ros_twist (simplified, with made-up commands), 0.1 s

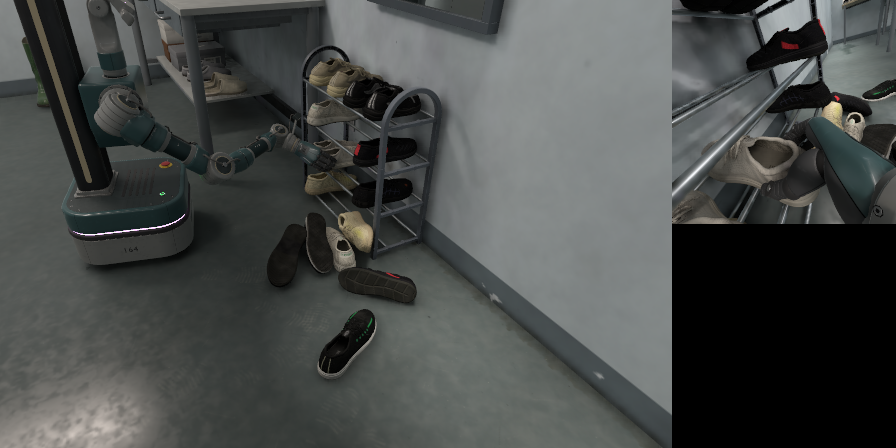R 753 26 245, 78 22 -59, 33 -94 9, 58, tips 21 5 126, 21 78 127, 3 79 128, -14 76 123, -30 78 110. Base. Camera 362 -1561 1057, 21 80 -57, 97 -25 2

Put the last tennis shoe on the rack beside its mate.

twist: {linear: {x: 0.053, y: 0.017, z: -0.030}, angular: {x: -0.07, y: 0.08, z: -0.01}}
gripper: {position: 0.044}
thumb: {thumb_x: 0.000, thumb_y: 0.000, thumb_z: 0.000}
index: {index_x: 0.000, index_y: 0.000, index_z: 0.000}
middle: {middle_x: 0.000, middle_y: 0.000, middle_z: 0.000}
ring: {ring_x: 0.000, ring_y: 0.000, ring_z: 0.000}
little: {little_x: 0.000, little_y: 0.000, little_z: 0.000}
cmd_vel: {linear: {x: 0.000, y: 0.000}, angular: {z: 0.00}}
